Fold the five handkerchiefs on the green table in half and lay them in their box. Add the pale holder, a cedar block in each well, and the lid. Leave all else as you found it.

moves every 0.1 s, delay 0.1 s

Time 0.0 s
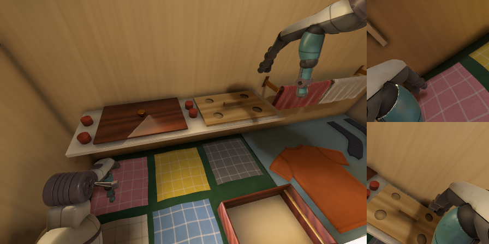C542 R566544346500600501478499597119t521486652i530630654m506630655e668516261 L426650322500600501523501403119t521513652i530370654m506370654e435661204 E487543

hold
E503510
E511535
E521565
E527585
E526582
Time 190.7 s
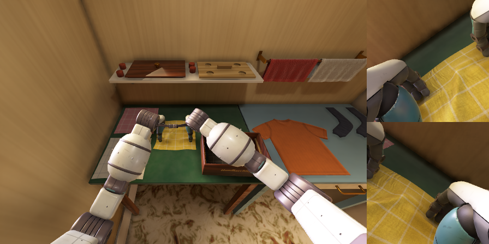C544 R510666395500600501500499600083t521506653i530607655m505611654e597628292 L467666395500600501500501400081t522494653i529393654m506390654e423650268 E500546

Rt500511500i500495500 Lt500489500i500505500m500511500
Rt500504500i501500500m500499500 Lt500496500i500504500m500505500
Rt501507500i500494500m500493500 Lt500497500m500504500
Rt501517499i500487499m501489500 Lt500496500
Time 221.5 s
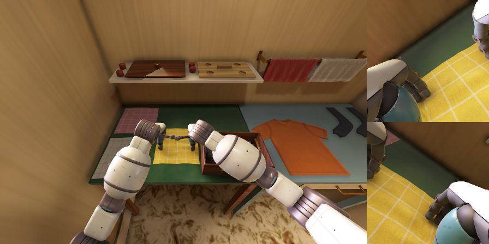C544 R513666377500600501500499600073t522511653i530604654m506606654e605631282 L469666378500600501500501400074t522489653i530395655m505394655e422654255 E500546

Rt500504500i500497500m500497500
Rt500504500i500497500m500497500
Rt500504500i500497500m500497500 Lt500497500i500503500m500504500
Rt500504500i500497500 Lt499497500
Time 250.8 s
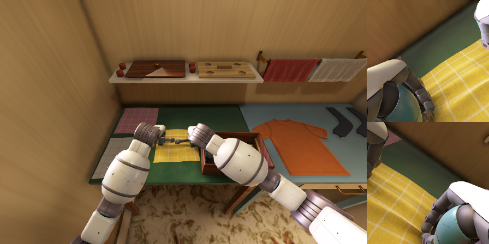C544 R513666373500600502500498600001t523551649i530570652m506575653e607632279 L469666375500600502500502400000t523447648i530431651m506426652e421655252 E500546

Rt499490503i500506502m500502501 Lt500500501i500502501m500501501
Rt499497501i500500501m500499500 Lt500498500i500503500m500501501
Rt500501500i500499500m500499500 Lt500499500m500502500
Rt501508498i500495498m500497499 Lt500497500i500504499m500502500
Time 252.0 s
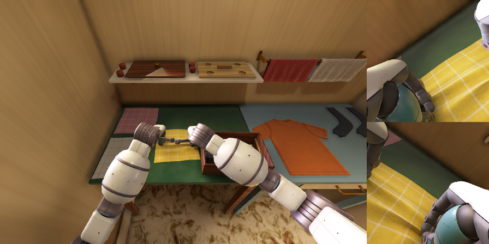C544 R513666373500600502500498600000t522554650i529570653m506568651e607632279 L469666375500600502500502400000t522448651i530432653m506430654e421655252 E500546

Rt502515494i500487495m500497499 Lt502484493i499512495
Ri500486495
hold
Lm501502500
hold
Rt502516493 Lm500502499
hold
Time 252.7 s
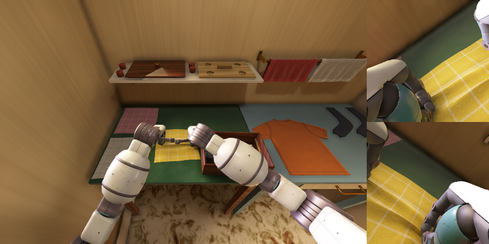C544 R513666373500600502500498600000t522554650i530570653m506567652e607632279 L469666375500600502500502400000t521445650i529432653m506435652e421655252 E500546

Lm500502499
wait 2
R500499500 L500499500t500506503i500498502m500498503
R500497500 L500498500t500512503i500495502m500492503
R500495500 L500496500t500515503i500492502m500491502
R500494500 L500495500t500514501i500490500m500488500
R500493501 L500495501t500512500i500489500m500488500
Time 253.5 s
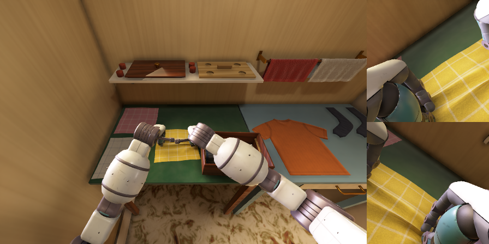C544 R513665373500600502500498600000t522554650i530570653m506567652e607632280 L469665375500600502500502400006t521455653i529428655m506429654e421654252 E500546

R500493501 L500495501t500512500i500489500m500488500
R500492501 L500495500m500492500
R500492500 L500495500
R500493500 L500495500m500498500
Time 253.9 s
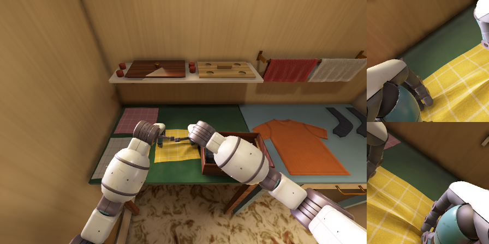C544 R513662373500600502500498600000t522554650i530570653m506567652e607631280 L469663375500600503500503400034t521469653i529415655m506415654e421654253 E500546

R500494500 L500495500
R500495501 L500496500
R500496501 L500497500
R500498500
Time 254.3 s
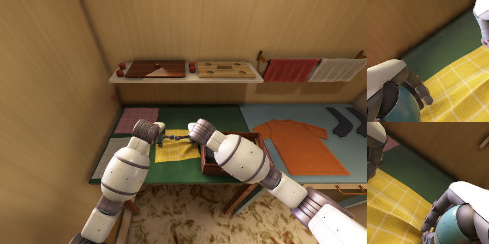C544 R513660374500600502500498600000t522554650i530570653m506567652e607631281 L469661375500600502500502400037t521471653i529414655m506413654e421654254 E500546

hold
hold
hold
L500501500
L501502499
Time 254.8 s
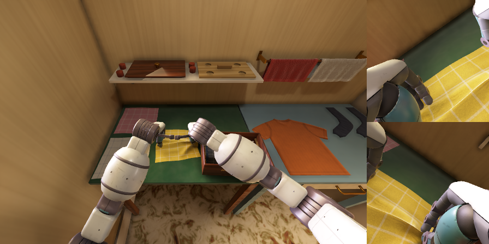C544 R513659374500600502500498600000t522554650i530570653m506567652e607630282 L469661375500600502500502400037t521471653i529414655m506413654e421654254 E500546

L501504498
L501506498
L501507498
L501508498
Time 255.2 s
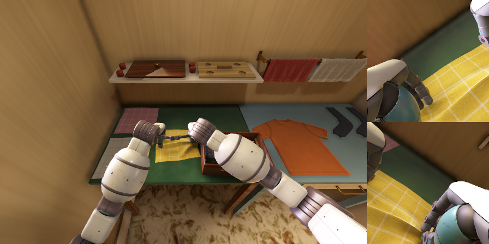C544 R513659374500600502500498600000t522554650i530570653m506567652e607630282 L470663375500600502500502400037t521471653i529414655m506413654e421654253 E500546

L500507498
L500507499
L500505500
L500504500
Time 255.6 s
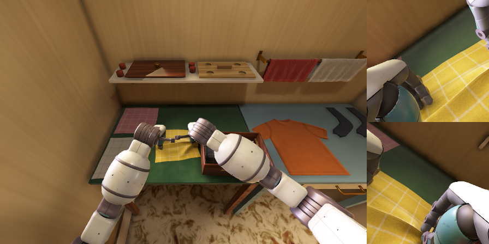C544 R513659374500600502500498600000t522554650i530570653m506567652e607630282 L470666374500600502500502400037t521471653i529414655m506413654e421655252 E500546

hold
Lt501500500
L500502500
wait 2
L500502500500500500500t501497500i500504500m500503500
Lt500496500i500506500m500505500
hold
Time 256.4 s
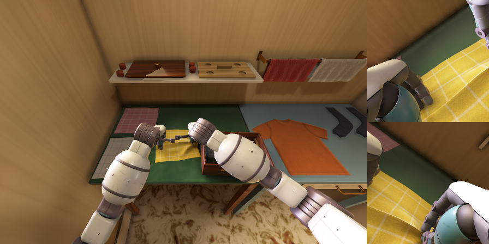C544 R513659374500600502500498600000t522554650i530570653m506567652e607630282 L470666374500600502500502400035t521470653i529416655m506414654e421655252 E500546

Lt500495500i500506500m500505500
Li500506500m500505500
Lt501495500i500506500m500505500
Lt501494500i500507500m500505500
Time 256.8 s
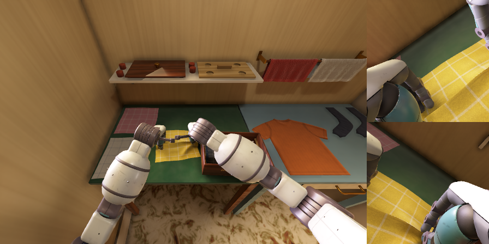C544 R513659374500600502500498600000t522554650i530570653m506567652e607630282 L470666374500600502500502400025t521468653i529423655m506421654e421655252 E500546

Li500507500m500505500
L500503501t500493499i500507499m500505500
Lt500493499i500507499m500505500
Li500506500m500505500
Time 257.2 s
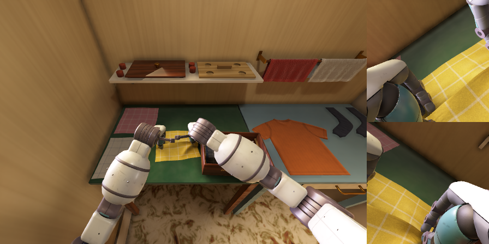C544 R513659374500600502500498600000t522554650i530570653m506567652e607630282 L470666374500600502500502400015t521464654i529431655m506427654e421655252 E500546

Lt500494500i500505500m500505500
Lt501494500i500506500m500505500
Lt500494500m500505500
Lt500492500m500505500
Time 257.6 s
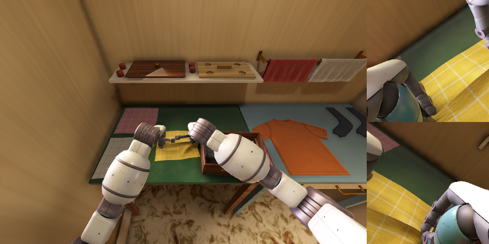C544 R513659374500600502500498600000t522554650i530570653m506567652e607630282 L470666374500600502500502400005t521461654i530437654m506433655e421655252 E500546

Lt500491499m500505500
Lt501490499m500504500
Lt501489499
Lt502485496i500506498m500503498
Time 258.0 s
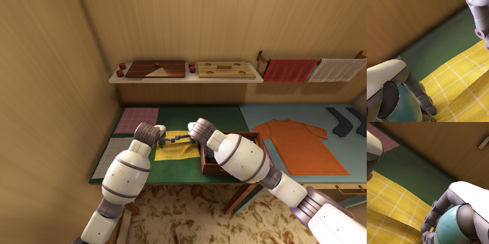C544 R513659374500600502500498600000t522554650i530570653m506567652e607630282 L470666374500600502500502400000t521458655i530437655m506439655e421655252 E500546

Lt503475492i499514495m500506497
Lt504468487i499520491m501509495
hold
hold
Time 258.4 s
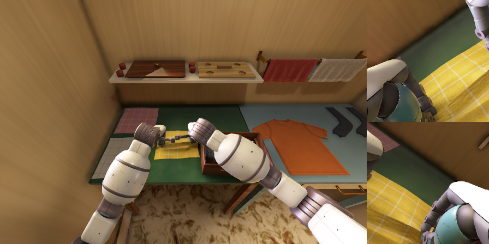C544 R513659374500600502500498600000t522554650i530570653m506567652e607630282 L470666374500600502500502400000t519454654i528438655m506440654e421655252 E500546

Lm500508496
hold
hold
hold
hold
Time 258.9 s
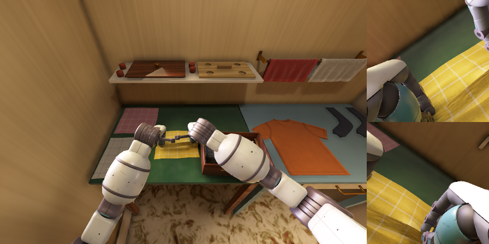C544 R513659374500600502500498600000t522554650i530570653m506567652e607630282 L470666374500600502500502400000t518453653i527437655m506442653e421655252 E500546

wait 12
L498500501
R500499500 L497496501
R499497501 L497492501
R499496500 L498487501i501516493
R499495500e502497503 L498484501
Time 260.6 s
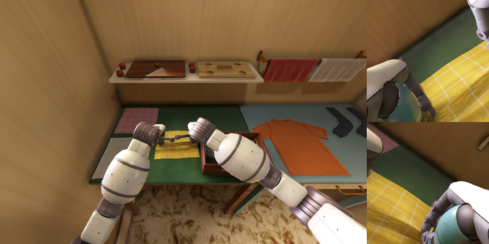C544 R513658374500600502500498600000t522554650i530570653m506567652e607630282 L469664374500600502500502400000t518451653i527440653m506441654e421655252 E500546

R500494499e502496503 L498483501
R499491500e501497504 L498483501
R499489500e500498504 L498483501t502497499i496495500m500496500
R498487500e499498505 L498483501i496495501
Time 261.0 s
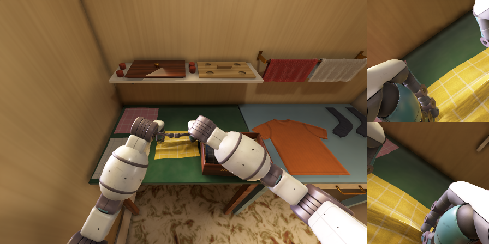C544 R513655374500600502500498600000t522554650i530570653m506567652e607629283 L468657375500600502500502400000t520450653i534443653m506441654e421654255 E500546

R499485500e499497505 L498482500t502491497i496500499m500498499
R499484500e499496506 L498482500t503484494i498508496m500503498
R499484500500500500500e499496506 L498483500500500500500t502492498i500504499m500501500
R498484500e499496507 L498482501501500500500t502499500i500499500m500499501
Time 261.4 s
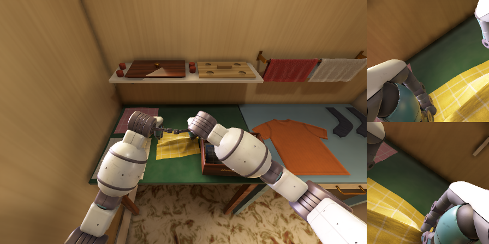C544 R512649373500600503500497600000t522554650i530570653m506567652e607628285 L468650375500600502500502400000t519448652i530438654m506437653e421652259 E500546

R499484500 L498482500
R499484500 L499483500
R499483500501500500500 L499483500
R499483500 L499483500500500500500i501501500
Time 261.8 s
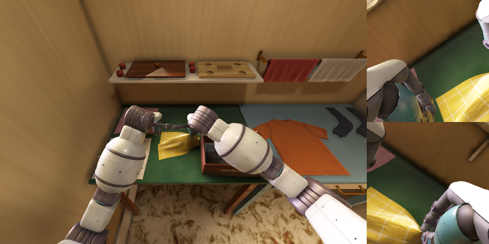C544 R512643373500600503500497600000t522554650i530570653m506567652e606626288 L467642375500600503500503400000t519449653i530436654m506437654e420651262 E500546

R499483500 L498482500
R499483500 L498483500
R499483500 L499483500501500500500t501499499
R499483500501500500500 L499484500
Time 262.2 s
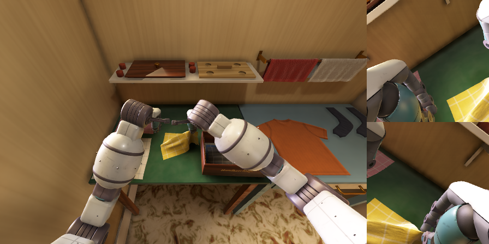C544 R511636373500600504500496600000t522554650i530570653m506567652e605625290 L466635375500600504500504400000t520449653i531436655m506436654e421650266 E500546

R499484500 L499485500
R499487500 L499488500
R500490501e500494506 L499491500i499500500
R500494500 L500495501
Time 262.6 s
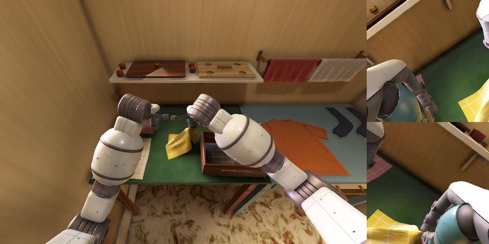C544 R511630373500600505500495600000t522554650i530570653m506567652e604623293 L466630375500600505500505400000t519450652i531436654m506436654e421649269 E500546

hold
hold
hold
hold
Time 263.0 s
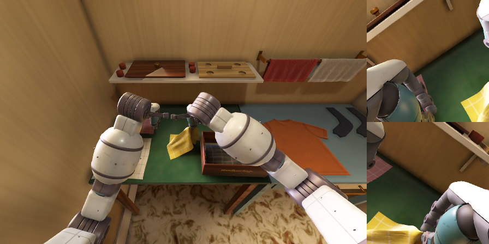C544 R511629373500600504500496600000t522554650i530570653m506567652e605622294 L466629375500600504500504400000t519450652i530436655m506436654e421648270 E500546

hold
Li500501500
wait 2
Li500501499
hold
L500502499t501509502i500489502m499491502
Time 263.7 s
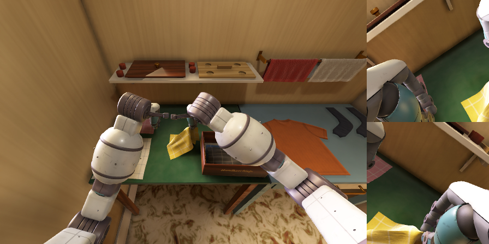C544 R511629373500600504500496600000t522554650i530570653m506567652e605622294 L466629375500600504500504400000t519450652i530436654m506436654e421648270 E500546

L500504499t501531504i502465504m499466504
L500507499t501547502i501453502m500453501
L500509500t501541500i499457498
L500511500499500500500t501528497
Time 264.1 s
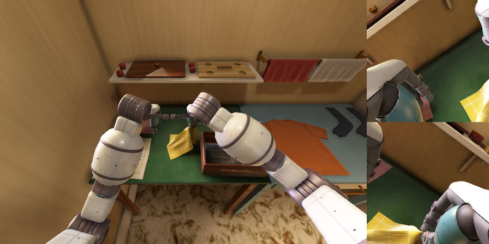C544 R511629373500600504500496600000t522554650i530570653m506567652e605622294 L466631375500600504500504400066t521485656i532397658m505398657e421649269 E500546

L501512500t501512498i498490497m500488498
L501512499499500500500
L502511499499500500500
L502510499
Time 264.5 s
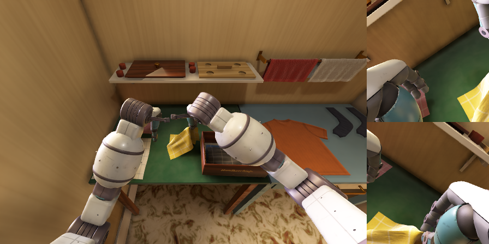C544 R511629373500600504500496600000t522554650i530570653m506567652e605622294 L466636374500600503500503400101t522503653i530381654m506382655e421650266 E500546

L502511500
L501512500499500500500
L502511499
L503510499
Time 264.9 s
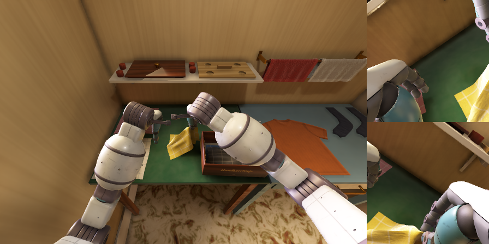C544 R511629373500600504500496600000t522554650i530570653m506567652e605622294 L467640374500600502500502400102t522503653i530381654m506381655e421650264 E500546

L503510499
L504510500
L505510499
L506510499
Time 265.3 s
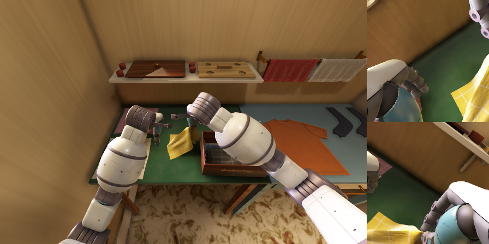C544 R511629373500600504500496600000t522554650i530570653m506567652e605622294 L469644374500600502500502400102t522503653i529381654m506381655e422651262 E500546

L506509500
L506509500
L507509500
L508510499e501501498
